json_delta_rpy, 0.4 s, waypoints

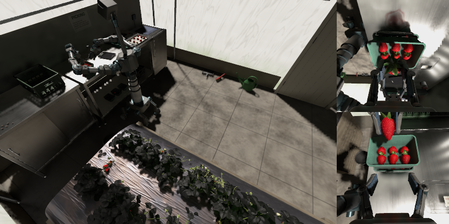R 501 151 320, 1 70 -71, 100 -1 0, 76. L 494 284 351, 0 -30 -95, 100 -2 1, 38. Base. Camera -1263 1242 1360, 32 -57 -76, -87 -49 -1

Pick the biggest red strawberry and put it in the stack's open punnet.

{"right": {"position": {"x": -1.3, "y": 0.0, "z": -78.9}, "rotation": {"roll": 0.1, "pitch": -0.1, "yaw": 0.9}}, "left": {"position": {"x": -12.5, "y": -26.1, "z": -39.8}, "rotation": {"roll": -0.1, "pitch": 0.4, "yaw": 0.3}}, "base": {"forward": 0.6, "left": 0.1, "turn_left": 0.0}}
